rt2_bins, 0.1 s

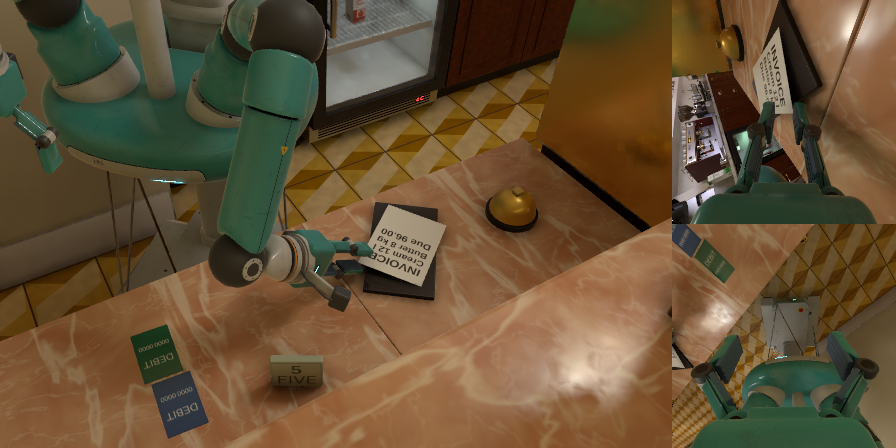R 505 44 258, 0 0 -100, 0 -100 0, 96. L 354 457 39, -65 55 -52, 40 -34 -85, 22. Camera 1018 578 785, -69 -16 -71, -25 97 2

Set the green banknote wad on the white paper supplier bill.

0 128 128 128 128 128 128 0 131 125 136 120 120 128 197
